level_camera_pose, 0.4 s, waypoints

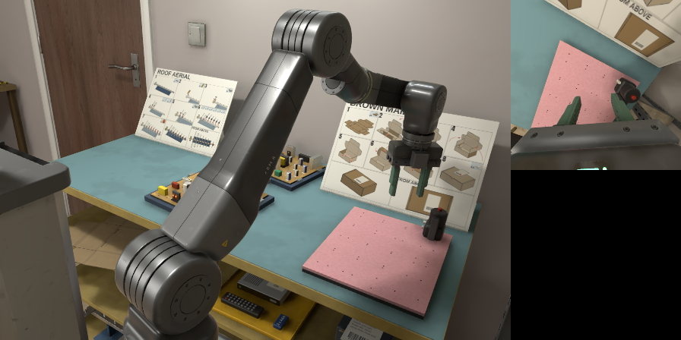R 379 436 886, 0 100 0, 100 0 -1, 56. Base. Camera 568, 1 41 91, 100 -3 0
R595609472500600500600500499056 B500500500

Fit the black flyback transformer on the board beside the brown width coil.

R615612467500600500587501451056
